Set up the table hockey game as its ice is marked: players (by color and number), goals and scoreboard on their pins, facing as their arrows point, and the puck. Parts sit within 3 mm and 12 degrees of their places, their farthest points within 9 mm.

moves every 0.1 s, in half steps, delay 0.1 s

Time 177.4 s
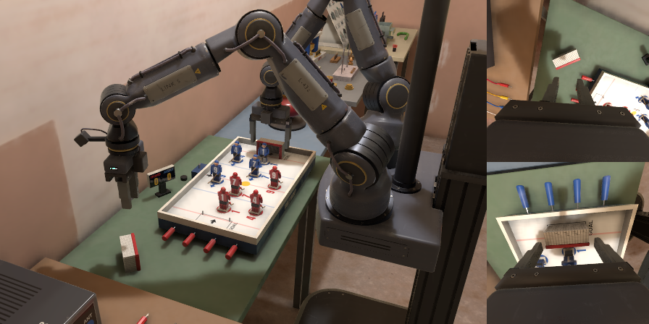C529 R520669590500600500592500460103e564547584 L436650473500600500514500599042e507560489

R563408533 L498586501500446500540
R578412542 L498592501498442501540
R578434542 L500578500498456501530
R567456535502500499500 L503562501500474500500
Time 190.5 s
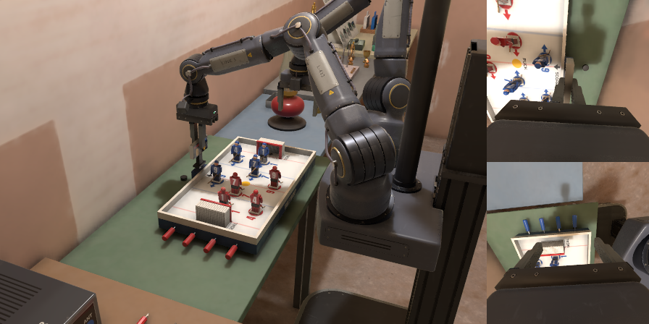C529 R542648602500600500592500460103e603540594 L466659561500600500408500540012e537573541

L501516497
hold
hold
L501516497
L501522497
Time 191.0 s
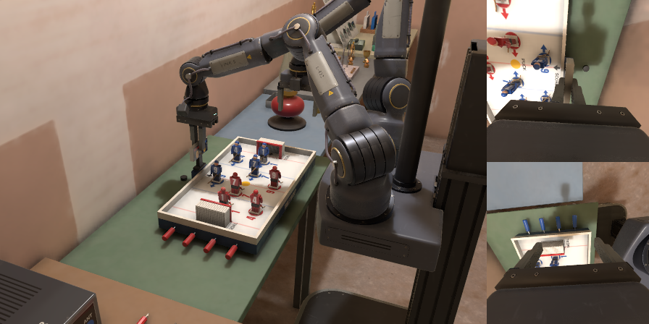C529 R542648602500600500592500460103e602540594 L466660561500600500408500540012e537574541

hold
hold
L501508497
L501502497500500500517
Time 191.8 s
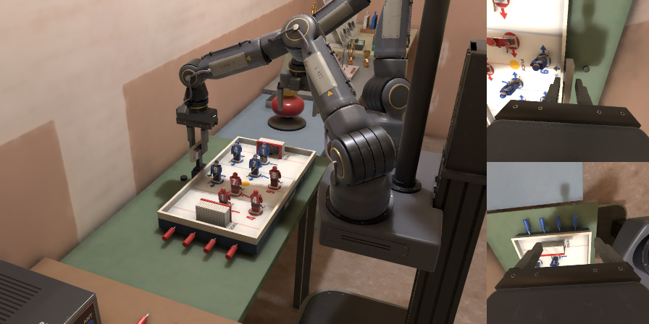C529 R542648602500600500592500460103e603540594 L466661561500600500408500540029e536574541

L502486499
L502470499501502502500
L499448498501506502500
L494436502500514500512e501484487
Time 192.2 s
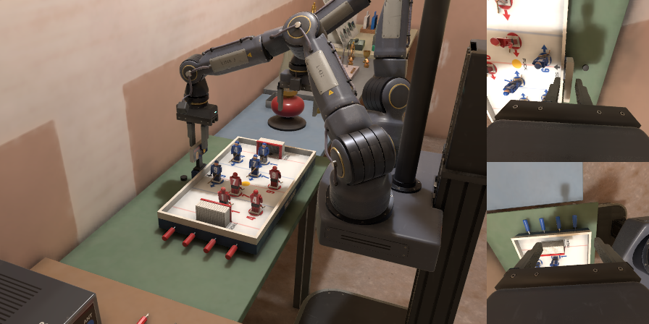C529 R542648602500600500592500460103e603540594 L466657561500600500409500541029e537572540

L481452508500526500500e484498491
L468480517500540500500
L455516523500560500500
L449548524500576500500
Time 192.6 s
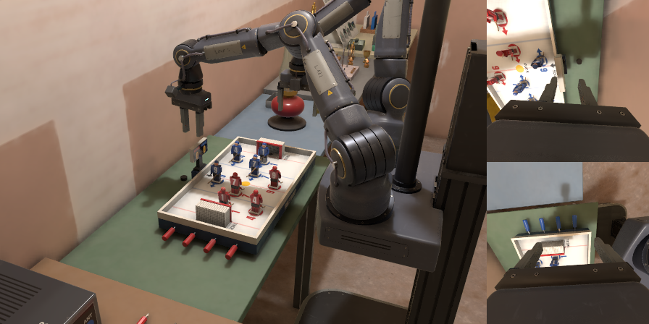C529 R542648602500600500592500460103e603540594 L461649564500600500421500562041e534571538

L457574519500584500500
L474590512500590500500
L489598505501592502500e467544508
L497598502503586501500e474542508
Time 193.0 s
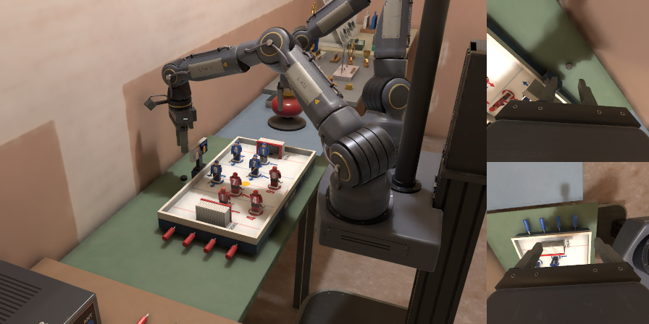C529 R542648602500600500592500460103e603540594 L453666568500600500474500596041e522581537

L500586500500562500500
L501572497500536500500
L502550499501516502500
L501528497
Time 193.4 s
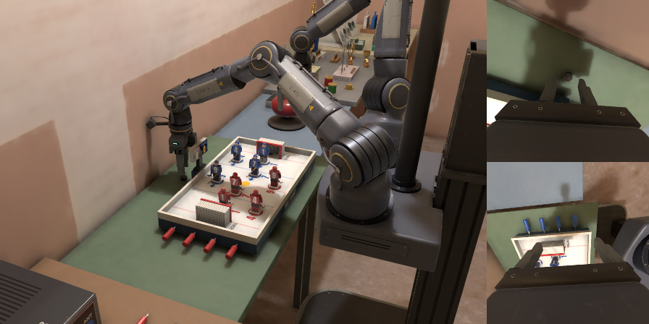C529 R542648602500600500592500460103e603540594 L453684568500600500513500599041e517589539

L502512499
L502504499
hold
hold
L501506497
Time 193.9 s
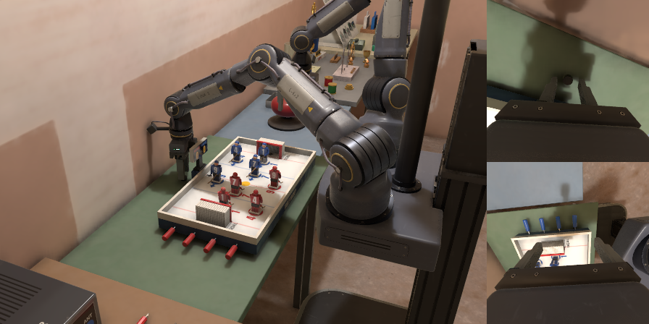C529 R542648602500600500592500460103e603540594 L453686568499600500514500599041e516591539

L501514497
L502514499
L502510499
hold
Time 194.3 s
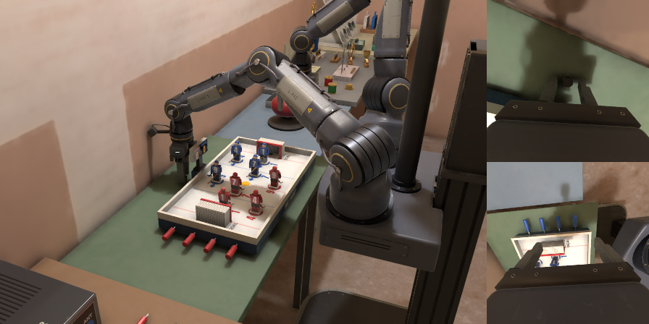C529 R542648602500600500592500460103e603540594 L453689568500600500514500599041e516592540

hold
L501498497500500500460
hold
hold
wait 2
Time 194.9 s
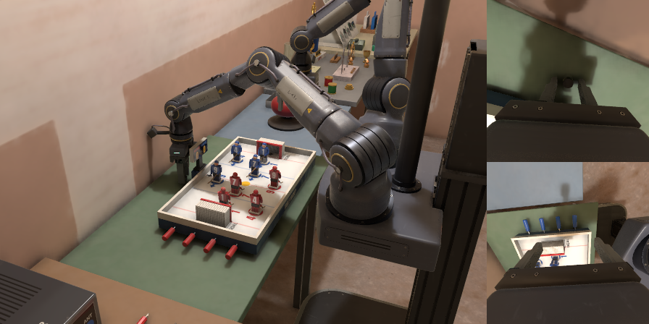C529 R542648602500600500592500460103e603540594 L453690568500600500514500599037e515593540

hold
hold
hold
L502484499
L502466499
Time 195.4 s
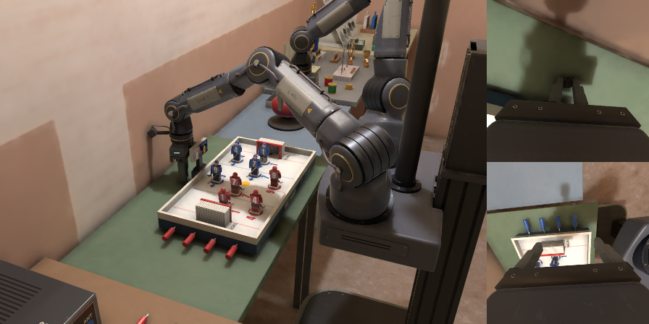C529 R542648602500600500592500460103e603540594 L453690568500600500514500599018e515593540

L502436499500496500500
L502412496500490500500
L505388497500480500500
L512382492499470498500e531448489
